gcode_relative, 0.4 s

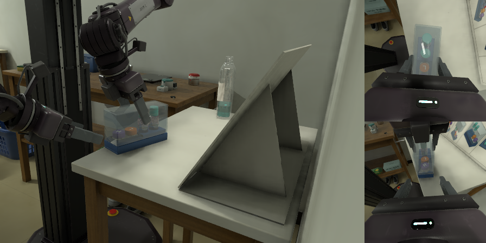R 224 -196 60, 20 86 -47, 97 -23 0, 74. L 258 -63 76, 11 44 -89, 97 -25 0, 57. Base. Camera 691 -599 289, -47 83 -31, 86 51 5

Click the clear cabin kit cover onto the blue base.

T2 G91 G1 X0.0 Y0.0 Z0.0 A0.0 B0.0 C0.0 S47.7
